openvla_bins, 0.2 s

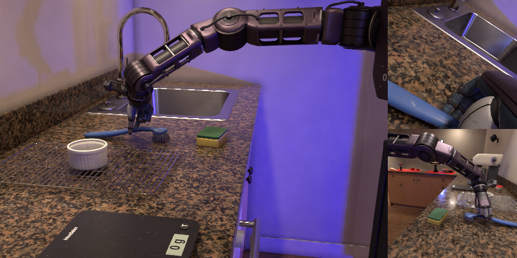R -176 1 1218, -22 93 30, 12 -28 95, 13, tips 13 27 104, 20 53 105, 5 52 105, -8 34 54, -18 33 49. Camera 376, 1 -96 -28

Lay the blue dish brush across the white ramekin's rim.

128 125 127 128 128 128 0 128 128 128 128 127 128 128 127 128 128 128 128 128 128 127
